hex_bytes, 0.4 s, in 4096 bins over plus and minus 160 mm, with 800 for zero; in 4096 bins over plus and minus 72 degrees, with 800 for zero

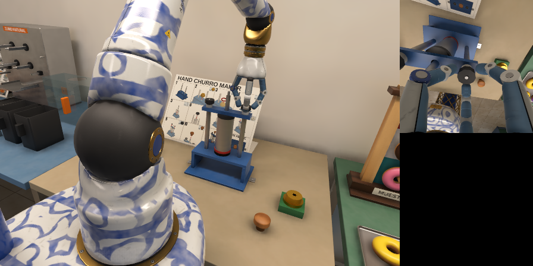R 159 242 714, -1 100 0, 74 0 -68, 37, tips 0 -26 147, 23 13 147, -23 13 146. Base. Camera 511, 2 44 90, 100 -5 0

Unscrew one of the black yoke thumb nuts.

7FF8068057FE7F5D3BD068008458067C37D68058327E77FF800800800
